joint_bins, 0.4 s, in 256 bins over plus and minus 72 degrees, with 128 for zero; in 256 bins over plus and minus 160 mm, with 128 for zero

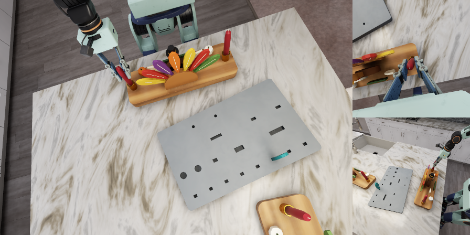R joints 94 25 76 130 -33 34 0, 407 -154 140, 25 2 -97, 8 -100 0, 23. Torso joints 438. Camera 811 76 700, -33 -11 -94, 16 97 -17

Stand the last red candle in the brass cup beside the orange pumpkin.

129 128 129 128 129 129 127 55 128
